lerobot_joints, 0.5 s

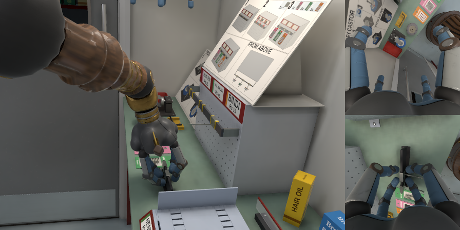R joints 20 77 -113 97 54 -65 -56, 679 38 34, 30 6 -95, -80 56 -22, 32, tips 0 -26 179, 26 0 179, 0 26 178, -26 0 179. L joints 76 103 -79 95 -76 99 -68, 625 537 476, 0 0 -100, 0 -100 0, 195, tips 0 110 179, 110 0 179, 0 -110 179, -110 0 179. Torso joints 422. Base. Camera 670 -653 492, 2 93 -37, 100 1 6
{"right_j1.pos": 20.2, "right_j2.pos": 77.1, "right_j3.pos": -112.9, "right_j4.pos": 97.1, "right_j5.pos": 54.3, "right_j6.pos": -65.0, "right_j7.pos": -56.1, "right_grip.pos": 16, "right_thumb_x.pos": 0.0, "right_thumb_y.pos": -25.9, "right_thumb_z.pos": 178.5, "right_index_x.pos": 25.9, "right_index_y.pos": -0.1, "right_index_z.pos": 179.0, "right_middle_x.pos": -0.1, "right_middle_y.pos": 25.8, "right_middle_z.pos": 178.5, "right_ring_x.pos": -26.1, "right_ring_y.pos": 0.1, "right_ring_z.pos": 178.7, "left_j1.pos": 75.6, "left_j2.pos": 103.4, "left_j3.pos": -79.3, "left_j4.pos": 95.4, "left_j5.pos": -75.6, "left_j6.pos": 99.0, "left_j7.pos": -67.8, "left_grip.pos": 100, "left_thumb_x.pos": 0.0, "left_thumb_y.pos": 109.8, "left_thumb_z.pos": 178.8, "left_index_x.pos": 109.8, "left_index_y.pos": 0.0, "left_index_z.pos": 178.8, "left_middle_x.pos": 0.0, "left_middle_y.pos": -109.8, "left_middle_z.pos": 178.8, "left_ring_x.pos": -109.9, "left_ring_y.pos": 0.0, "left_ring_z.pos": 178.8, "t1.pos": 421.7, "forward.pos": 0.0, "left.pos": 0.0, "turn_left.pos": 0.0}

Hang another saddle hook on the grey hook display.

{"right_j1.pos": 20.2, "right_j2.pos": 77.1, "right_j3.pos": -112.9, "right_j4.pos": 97.1, "right_j5.pos": 54.1, "right_j6.pos": -64.9, "right_j7.pos": -56.0, "right_grip.pos": 7, "right_thumb_x.pos": 0.0, "right_thumb_y.pos": -16.8, "right_thumb_z.pos": 178.6, "right_index_x.pos": 19.2, "right_index_y.pos": -0.1, "right_index_z.pos": 179.1, "right_middle_x.pos": -0.2, "right_middle_y.pos": 16.7, "right_middle_z.pos": 178.5, "right_ring_x.pos": -17.0, "right_ring_y.pos": 0.1, "right_ring_z.pos": 178.7, "left_j1.pos": 75.6, "left_j2.pos": 103.4, "left_j3.pos": -79.3, "left_j4.pos": 95.4, "left_j5.pos": -75.6, "left_j6.pos": 99.0, "left_j7.pos": -67.9, "left_grip.pos": 100, "left_thumb_x.pos": 0.0, "left_thumb_y.pos": 109.8, "left_thumb_z.pos": 178.8, "left_index_x.pos": 109.9, "left_index_y.pos": 0.0, "left_index_z.pos": 178.8, "left_middle_x.pos": 0.0, "left_middle_y.pos": -109.8, "left_middle_z.pos": 178.8, "left_ring_x.pos": -109.9, "left_ring_y.pos": 0.0, "left_ring_z.pos": 178.8, "t1.pos": 421.7, "forward.pos": -0.1, "left.pos": 0.2, "turn_left.pos": 0.0}
